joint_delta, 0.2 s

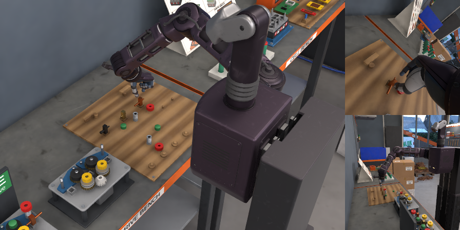R joints 98 25 -139 76 84 -76 143, 545 -271 951, 0 0 -100, -1 -100 0, 12, tips 13 22 104, 13 56 105, 5 37 63, -8 34 56, -18 33 50. Torso joints 765. Base. Camera -275 717 1990, 42 -61 -67, -81 -59 3

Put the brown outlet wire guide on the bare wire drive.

R480489489486498520508500t500500500i500500500m500500500r500500500l500500500 T502
